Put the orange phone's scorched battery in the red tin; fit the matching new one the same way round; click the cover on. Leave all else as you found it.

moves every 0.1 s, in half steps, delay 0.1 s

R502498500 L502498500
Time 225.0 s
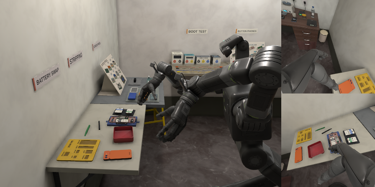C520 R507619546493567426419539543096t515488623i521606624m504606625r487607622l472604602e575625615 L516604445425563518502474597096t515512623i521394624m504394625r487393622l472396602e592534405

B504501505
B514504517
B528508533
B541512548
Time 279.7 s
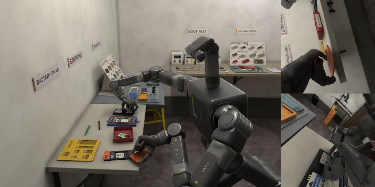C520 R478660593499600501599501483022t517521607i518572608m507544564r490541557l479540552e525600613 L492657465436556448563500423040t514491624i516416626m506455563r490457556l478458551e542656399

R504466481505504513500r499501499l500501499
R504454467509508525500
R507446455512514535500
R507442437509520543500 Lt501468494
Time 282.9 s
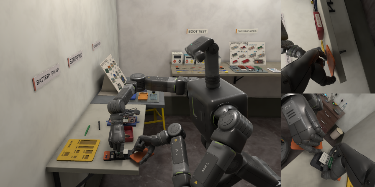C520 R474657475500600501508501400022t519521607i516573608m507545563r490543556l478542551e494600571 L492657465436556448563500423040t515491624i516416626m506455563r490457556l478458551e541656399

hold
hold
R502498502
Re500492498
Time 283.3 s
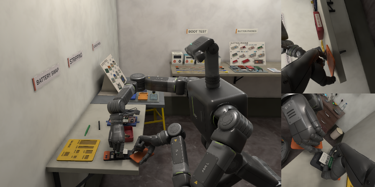C520 R474657475500600501508501400022t519521607i516573608m507545563r490543556l478542551e494600571 L492657465436556448563500423040t515491624i516416626m506455563r490457556l478458551e541656399

hold
R500500500500500496500 Lt502468494
R500508500501498490500
R500514500500496486500
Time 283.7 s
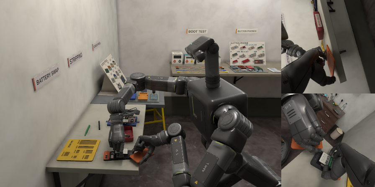C520 R474657476501600501508501400022t518521607i516573608m507545563r490543556l478542551e494599571 L492657465436556448563500423040t515491624i516416626m506455563r490457556l478458551e542656399

R500516502500496486500
R500514502499498490500
R502508502
R502506500t499518493
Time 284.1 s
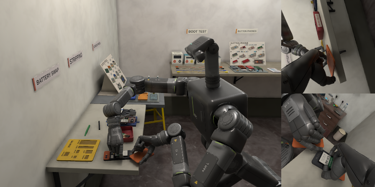C520 R473661476511599502511500401022t518521607i516573608m507545563r490543556l478542551e494604569 L492657465436556448563500423040t515491624i516416626m506455563r490457556l478458551e542656399

R502504500500500500500
R502504500
R502506500
Rt499509497i502490497
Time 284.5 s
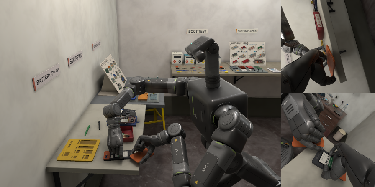C520 R474662476511599501511500401022t518521607i516573608m507545563r490543556l478542551e494604569 L492657465436556448563500423040t515491624i516416626m506455563r490457556l478458551e542656399

R502502502t501500500i500499500
Rt500499500i500501500
Rt500498500i500502500
Rt499497500i499503500
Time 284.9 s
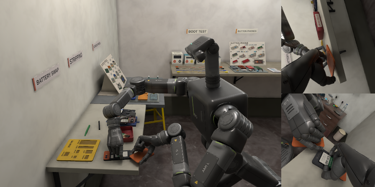C520 R474662476511599501511500401023t518521607i517573608m507545563r490543556l478542551e494605569 L492657465436556448563500423040t515491624i516416626m506455563r490457556l478458551e542656399

Rt498497501i499503500
Rt498496501i499504500
R500498500501502506500t498496501 Lt501468494
R498492500500504518500t498495501i499503501
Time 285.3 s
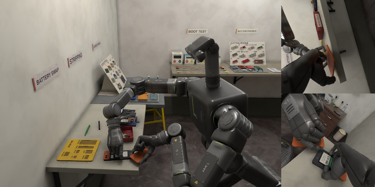C520 R474662476511599501511500401025t517520607i516575608m507545563r490543556l478542551e494605569 L492657465436556448563500423040t515491624i516416626m506455563r490457556l478458551e542656399

R500488500500504520500t500504500i500495500m500499512r500497510l501497509
R502488500499502512500i501495500
R502490500t501506499i501494499
R502494500i501495499
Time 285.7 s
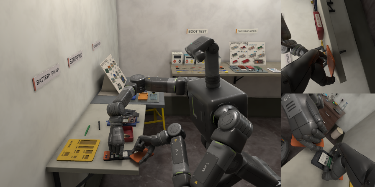C520 R473660476501600501508501400022t516521607i516573608m507543571r490540563l479539557e494601571 L492657465436556448563500423040t513491624i516416626m506455563r490457556l478458551e541656399

R502498500i500496500
R502502500t500499500
R502506500t500503498i501494498m500500498r500500499l500500499
R502512500t500501500i500499500m499500500r501500500l500501500
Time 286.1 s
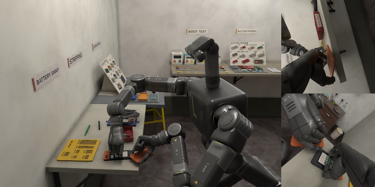C520 R473660476500600501508501400018t517523606i517569608m506544575r490540566l479539560e494601571 L492657465436556448563500423040t513491624i516416626m506455563r490457556l478458551e541656399

R502518500t500503499i500497499 Lt504468495
R502520500t500500501i499503501m500500501r500500501l500500501e498504496
R502524502
R502532502t501500502i499505503
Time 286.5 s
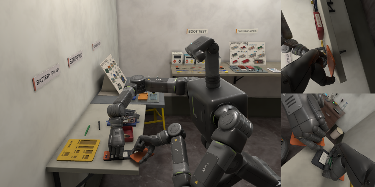C520 R473662475500600500508500400014t517526605i518565606m506544574r491540566l479539560e494602571 L492657465436556448563500423040t513491624i516416626m506455563r490457556l478458551e541656399

R502536502t501499502
Ri499505504
Rt501498503i499506505
Rt501498504i498506505
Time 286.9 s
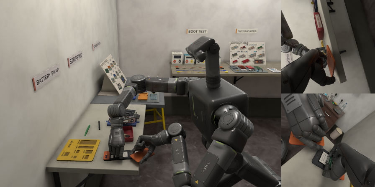C520 R473663475499600499508500400013t517526604i518566605m506544574r490540566l478539560e494602571 L493657465436556448563500423041t514491624i516416626m506455563r490457556l478458551e541656399

Ri498507506
R502526502t501498505 L496498498500504500500
R502508502i498508506 L496498502500508502500
R502496502t501494505i497511506 L495498507500514502500
R502492500t501493504i498511505 L493498513502522500500
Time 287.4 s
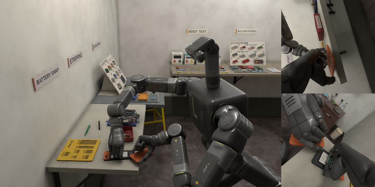C520 R473662475500600500509500400014t517527607i517568608m506544574r490540566l478539560e494602571 L492657465433555450560501420041t514491624i516416626m506455563r490457556l478458551e542656398

R498490502500502504500t500494502i498510503 L492498517502530500500
R492490503501502508500i499503500 L492498523502536502500e511466453
R479484506500500516500t500501498i500500499 L493498525502542502500
R461478508497498526500t499503497i501494497 L489498525502542500500
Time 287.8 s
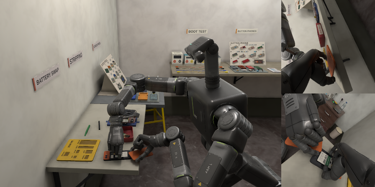C520 R471660476496600501508501400026t517520610i515577611m506544574r490540566l478539560e494601571 L489657470424555467541502409041t514491624i516416626m506455563r490457556l478458551e543651391

R445474512496500535500i501494497 L488500523502540500500
R431468516497500543500e506474515 L490500521502534502500
R432468518497500545500t500501499e506474515 L494500515502526502500
R439470515496500541500 L495498511502520500500
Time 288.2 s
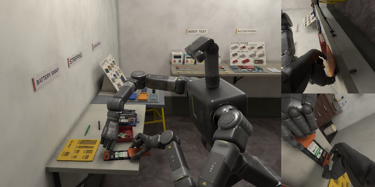C520 R457654479470595499508501400019t516523607i517571608m506544574r490540566l478539560e495597574 L487657476417555489515503401041t514491624i516416626m506455563r490457556l478458551e544644383

R453478511497500530500
R469482507498500522500 L500498502500504500500
R482490504499500512500
Lt505468494
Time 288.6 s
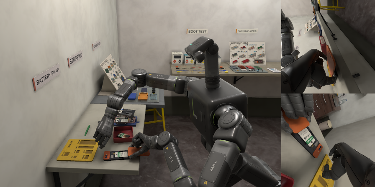C520 R447650481451587498508501400019t517523606i517571608m506544574r490540566l478539560e496594577 L486657477417555495508503400041t514491624i516416626m506455563r490457556l478458551e544641381

hold
hold
hold
L500498502
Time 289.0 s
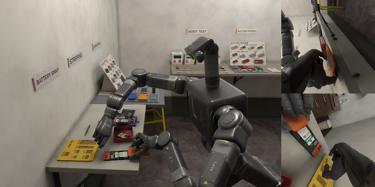C520 R447650481451587497508501400019t517523606i517571608m506544574r490540566l478539560e496594577 L486657477417555495508503400041t516491624i516416626m506455563r490457556l478458551e544641380

hold
L502500502t501468494
L502500502
hold
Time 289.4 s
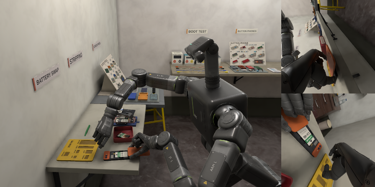C520 R447650481451587497508501400019t517523606i517571608m506544574r490540566l478539560e496594577 L486657477417555495508503400040t516491624i516416626m506455563r490457556l478458551e544641381

hold
L490498499
L478498498
L457498497500502498500
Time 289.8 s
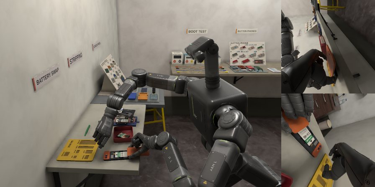C520 R447650481451587497508501400019t517523606i517571608m506544574r490540566l478539560e496594577 L484657477417555495508503400040t515491624i516416626m506455563r490457556l478458551e544641381

L441496494
L431496491498502498500
L433498491498502498500
L445500494498502498500
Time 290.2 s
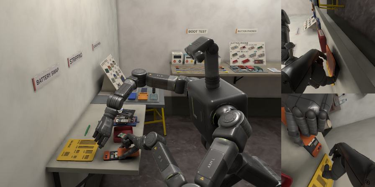C520 R447650481451587497508501400019t517523606i517571608m506544574r490540566l478539560e496594577 L472657476418557496507502400040t515491624i516416626m506455563r490457556l478458551e539637381

L461504496
L480506498
L494506499
L500504500
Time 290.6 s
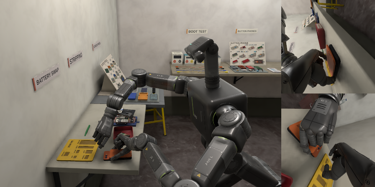C520 R447650481451587497508501400019t517523606i517571608m506544574r490540566l478539560e496594577 L464658475418557496506501400040t515491624i516416626m506455563r490457556l478458551e536634383

L502502500t501476497i501524497
Lt500492500i500508500
L502500500t500501500i500499500
Lt500501500
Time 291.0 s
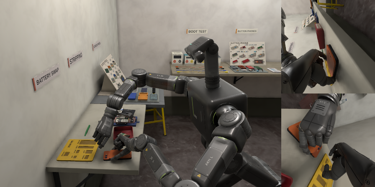C520 R447650481451587497508501400019t517523606i517571608m506544574r490540566l478539560e496594577 L464659475418557496506501400042t515492624i516415626m506455563r490457556l478458551e536635383

Lt500501500i500498500
Lt500502500i500498500
Lt500506500i500495500m500500502r500501501l500501501
Li500494500m500501506r501503503
Lt500503500i499496500r500502506l501502505
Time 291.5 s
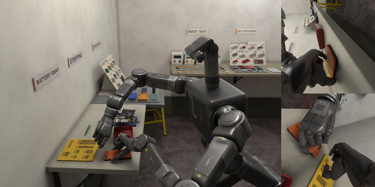C520 R447650481451587497508501400019t517523606i517571608m506544574r490540566l478539560e496594577 L464659475418557496506501400047t515496624i516412626m506455563r490458556l478458551e536635383

Li499499500m500500506r500501505l501501504
Lm500500506l501502504
L502496502r500500502l501502503
Lm500500503r500500502l501501503
